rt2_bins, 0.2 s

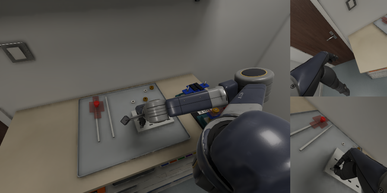R 419 -245 69, 0 0 -100, 97 -24 0, 0, tips 15 36 125, 16 57 126, 7 43 70, -10 40 62, -21 40 56. L 368 451 346, 0 0 -100, -100 0 0, 96, tips 15 12 123, 21 -106 124, 4 -106 125, -13 -107 122, -28 -104 102. Base. Head -34 44. Camera 100 -46 606, 59 -41 -70, -57 -83 0

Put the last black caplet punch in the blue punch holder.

0 128 128 128 128 128 128 254 128 128 128 128 128 128 128 128 127 128 128 127 128 128 127 128 128 128 128 128 128 0 128 128 128 128 128 128 128 128 128 128 128 128 128 128 128 128 128 128 128 128
